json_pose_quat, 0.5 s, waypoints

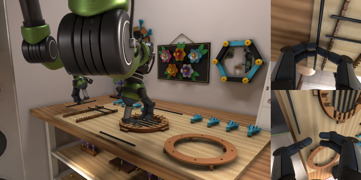R 322 -68 820, 31 0 -95, 95 0 31, 17, tips 0 -18 129, 12 16 130, -12 16 131. L 408 460 791, 0 7 -100, 7 -100 -7, 0, tips 0 8 129, 12 -6 131, -12 -6 131. Base. Camera -182 -543 1048, 70 70 -17, 70 -71 -2
{"right": {"position": [0.322, -0.068, 0.820], "rotation": [0.111, 0.697, 0.699, 0.113], "gripper": 0.017, "thumb": [0.000, -0.018, 0.129], "index": [0.012, 0.016, 0.130], "middle": [-0.012, 0.016, 0.131]}, "left": {"position": [0.408, 0.460, 0.791], "rotation": [0.033, -0.999, -0.035, 0.001], "gripper": 0.000, "thumb": [0.000, 0.008, 0.129], "index": [0.012, -0.006, 0.131], "middle": [-0.012, -0.006, 0.131]}, "base": [0.000, 0.000, 0.000]}

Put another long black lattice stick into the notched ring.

{"right": {"thumb": [0.000, -0.017, 0.129], "index": [0.012, 0.016, 0.131]}, "left": {"position": [0.431, 0.267, 0.804], "rotation": [0.024, -1.000, -0.015, 0.001], "thumb": [0.000, -0.007, 0.118], "index": [0.012, 0.006, 0.123], "middle": [-0.012, 0.007, 0.122]}}
